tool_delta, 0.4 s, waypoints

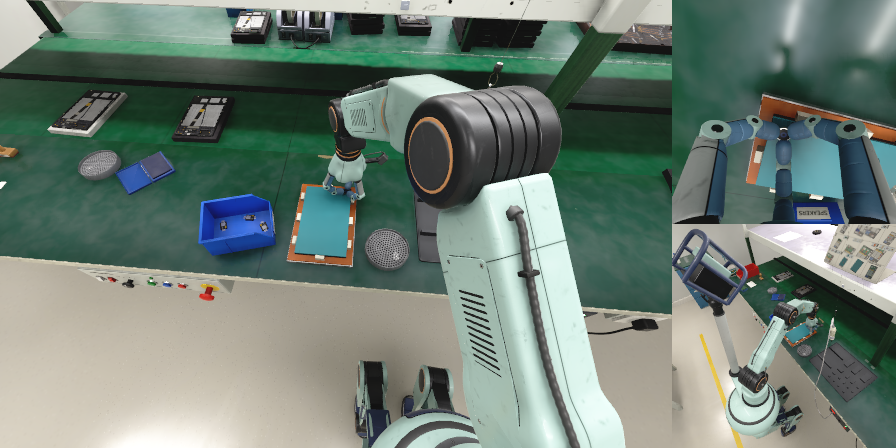R 28 609 485, 0 100 0, -34 0 -94, 12, tips 0 -14 132, 12 6 132, -12 6 132. Base. Head 5 58. Camera 636, 0 85 53, 100 0 0

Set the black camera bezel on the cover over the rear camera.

R500500503500500500488t500503498i497498498m504498497 B500500500
